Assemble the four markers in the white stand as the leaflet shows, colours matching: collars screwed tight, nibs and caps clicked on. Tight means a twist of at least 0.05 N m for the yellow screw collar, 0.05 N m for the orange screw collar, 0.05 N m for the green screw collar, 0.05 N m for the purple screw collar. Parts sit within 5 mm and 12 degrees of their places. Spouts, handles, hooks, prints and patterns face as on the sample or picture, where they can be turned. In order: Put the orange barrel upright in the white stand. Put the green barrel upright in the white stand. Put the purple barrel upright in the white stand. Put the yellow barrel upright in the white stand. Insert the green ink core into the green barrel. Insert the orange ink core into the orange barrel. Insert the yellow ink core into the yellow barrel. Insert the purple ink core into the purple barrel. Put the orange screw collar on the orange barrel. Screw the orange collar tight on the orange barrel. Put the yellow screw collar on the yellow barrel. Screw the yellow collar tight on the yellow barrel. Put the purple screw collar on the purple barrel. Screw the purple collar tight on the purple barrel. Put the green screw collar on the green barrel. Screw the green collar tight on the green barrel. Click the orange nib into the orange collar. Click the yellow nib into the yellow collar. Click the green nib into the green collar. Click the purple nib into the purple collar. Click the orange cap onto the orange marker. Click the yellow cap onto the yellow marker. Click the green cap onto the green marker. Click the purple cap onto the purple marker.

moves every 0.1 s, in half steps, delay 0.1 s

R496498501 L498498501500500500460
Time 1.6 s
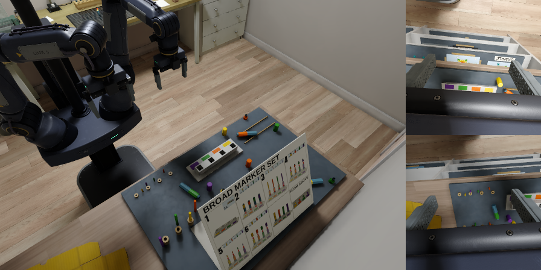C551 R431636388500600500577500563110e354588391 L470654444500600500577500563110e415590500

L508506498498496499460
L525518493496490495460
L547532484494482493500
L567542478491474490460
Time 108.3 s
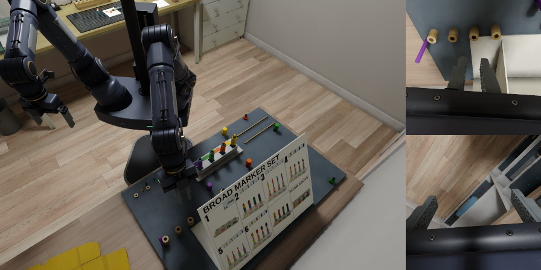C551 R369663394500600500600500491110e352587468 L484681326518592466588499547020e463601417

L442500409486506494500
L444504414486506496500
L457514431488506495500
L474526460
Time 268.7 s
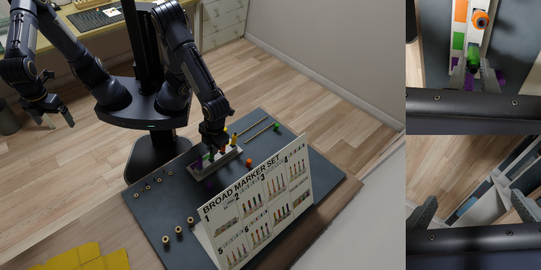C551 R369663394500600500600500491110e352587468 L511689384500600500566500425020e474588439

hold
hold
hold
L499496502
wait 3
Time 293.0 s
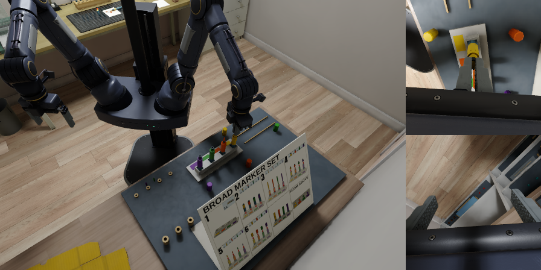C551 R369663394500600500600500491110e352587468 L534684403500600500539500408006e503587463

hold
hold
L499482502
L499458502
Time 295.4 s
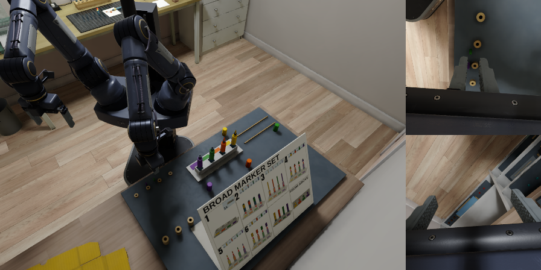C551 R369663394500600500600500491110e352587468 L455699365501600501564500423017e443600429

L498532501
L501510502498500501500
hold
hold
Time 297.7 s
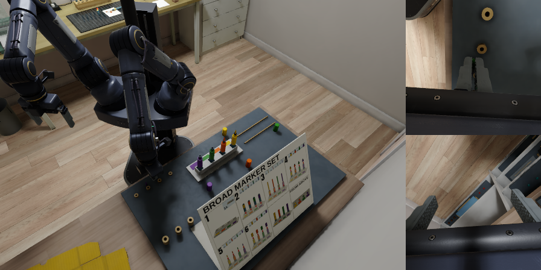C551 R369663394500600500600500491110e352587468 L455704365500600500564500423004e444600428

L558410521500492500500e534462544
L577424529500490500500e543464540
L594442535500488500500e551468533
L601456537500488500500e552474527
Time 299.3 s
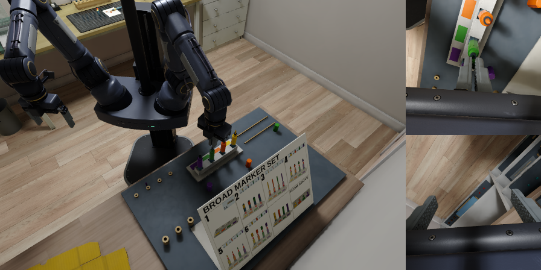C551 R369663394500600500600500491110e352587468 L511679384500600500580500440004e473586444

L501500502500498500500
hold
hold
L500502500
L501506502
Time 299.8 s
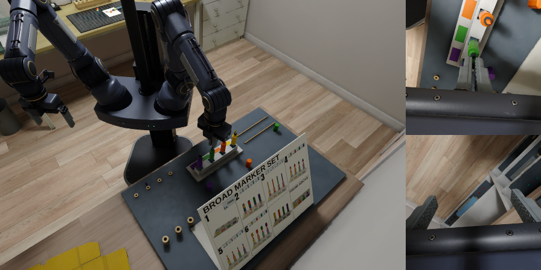C551 R369663394500600500600500491110e352587468 L511679384500600500580500440004e473586443

L501508502
L501508502
L501506502
L499504502
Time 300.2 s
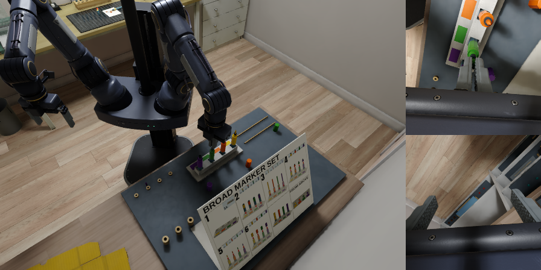C551 R369663394500600500600500491110e352587468 L511681384500600500580500440004e473586442

L499504502
L501506502
L501506502
L501506502
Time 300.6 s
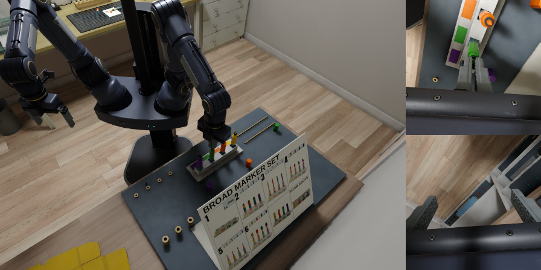C551 R369663394500600500600500491110e352587468 L511683384500600500580500440004e473587442

L501508502
L501508502
L499508502
L499510502
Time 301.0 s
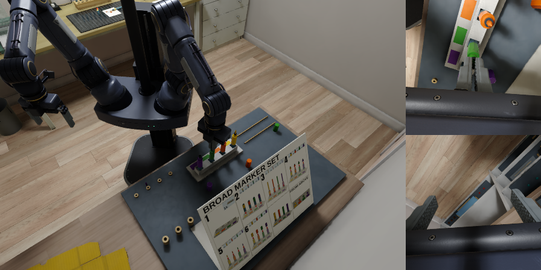C551 R369663394500600500600500491110e352587468 L511684384500600500580500440004e473587441

L501514502
L501500502
hold
hold
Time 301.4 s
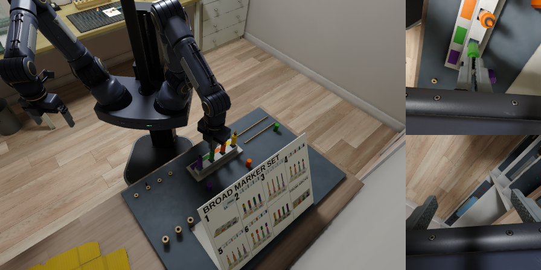C551 R369663394500600500600500491110e352587468 L511684384500600500580500440004e474587441

hold
hold
hold
L501498502
hold
hold
hold
L501500502500500500513
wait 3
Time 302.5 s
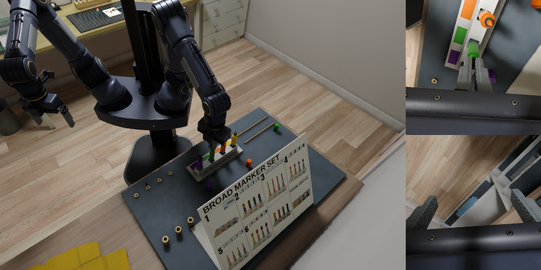C551 R369663394500600500600500491110e352587468 L511684384500600501580501440004e474587441

hold
hold
L499490502
L499470504
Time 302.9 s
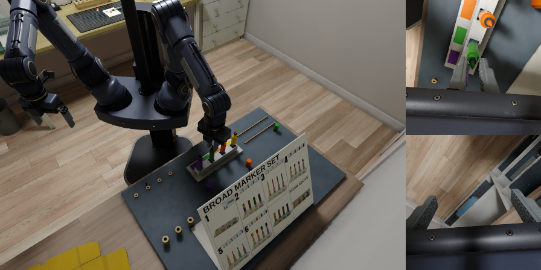C551 R369663394500600500600500491110e352587468 L511684384500600501580501440017e474587441

L489456499
L463460488
L437478477499500498500
L416504468e446508487
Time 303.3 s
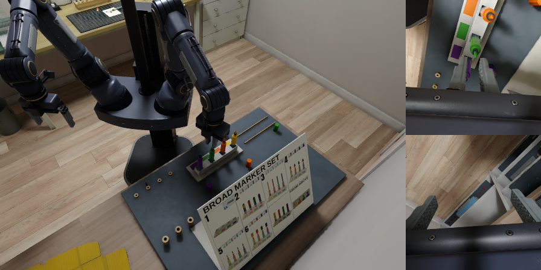C551 R370663394500600500600500491110e352587468 L506676382500600500580500440017e470586445

L406524465500498500500e441514476
L404532465e444518473
L404532465e447520474
L406532465e447522474
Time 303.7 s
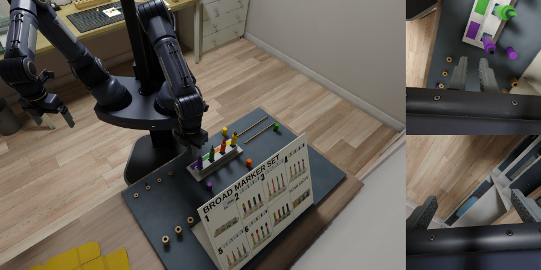C551 R369663393500600500600500491110e352587468 L486681375501600501581500441017e458590440

L406532465e447526474
L404532465498498501500e445528475
L404532465e447530476
L406532465e448534473
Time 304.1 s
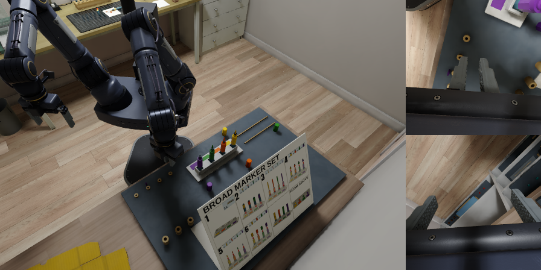C551 R369663394500600500600500491110e352587468 L466688367501600500581499442017e446595434

L413538467e452538472
L426554474e458540469
L449562482e468536468
L474552491e480528475
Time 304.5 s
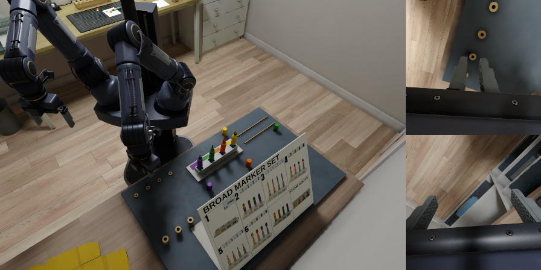C551 R369663394500600500600500491110e352587468 L449698361501600500581499442017e437604428

L491536498e491518482
L501518502e497508490
Le501502496
hold
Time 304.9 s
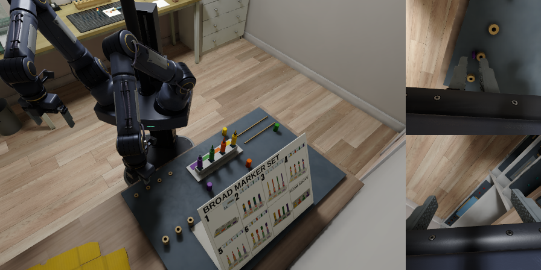C551 R369663394500600500600500491110e352587468 L446705360501600500581499442017e436606426

hold
L502516501
L502534501501498502500
L501540502
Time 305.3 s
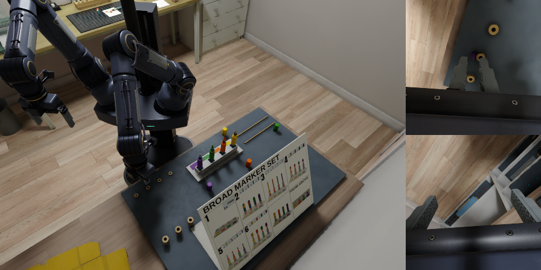C551 R369663394500600500600500491110e352587468 L447707360501600500581499442017e436607425

L500532500500500500500
L501518502
hold
hold
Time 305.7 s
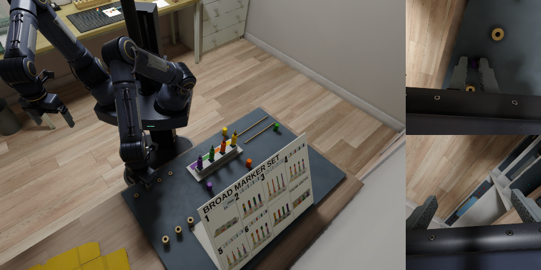C551 R369663394500600500600500491110e352587468 L447713360500600500581500442017e435609423

L501498502500500500483
hold
hold
L502498501
hold
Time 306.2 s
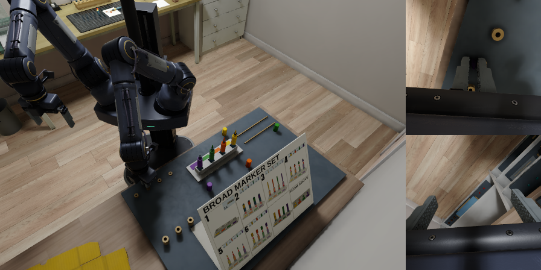C551 R369663394500600500600500491110e352587468 L446713360500600500581500442005e435609423

hold
hold
hold
L502478501
L509456504e505482517
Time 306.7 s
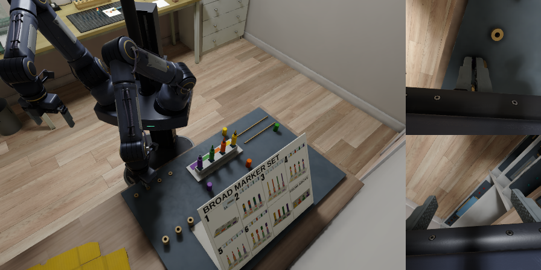C551 R369663394500600500600500491110e352587468 L447712360500600500581500442005e435608423

L532442511e517472524
L556440519e532464524
L576440524e545460524
L583444526500502500500e547462524
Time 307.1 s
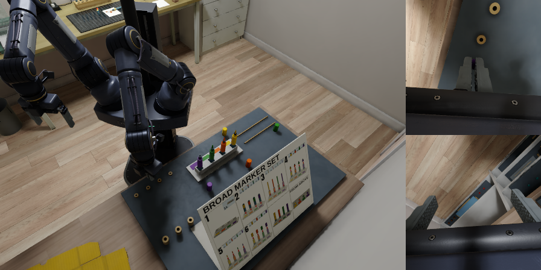C551 R369663394500600500600500491110e352587468 L457699363500600500582500442005e442601429

L585448527e548466523
L585448527e548468523
L588446529e548472523
L587444527e549474525
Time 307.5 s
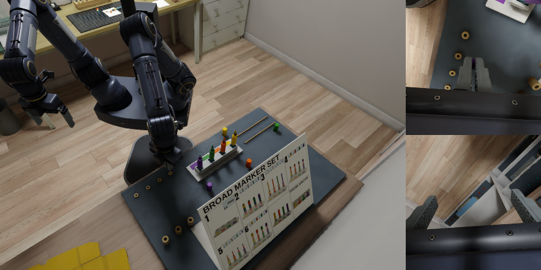C551 R369663394500600500600500491110e352587468 L475688368500600500581500441005e452593434

L587446527500502500500e548476523
L585448527
L583454528
L574466524
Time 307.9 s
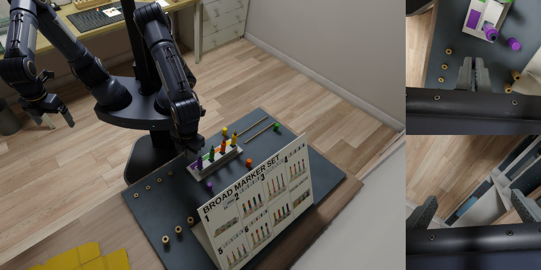C551 R369663394500600500600500491110e352587468 L492678373499600500580500441005e463589439

L548496515
L523518508
L505520503
hold
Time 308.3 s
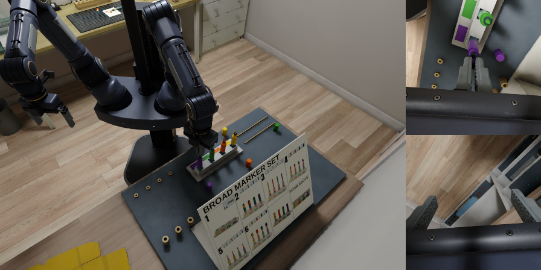C551 R369663393500600500600500491110e352587468 L499679375500600500580500441005e467588439

hold
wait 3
L498500501
hold
hold
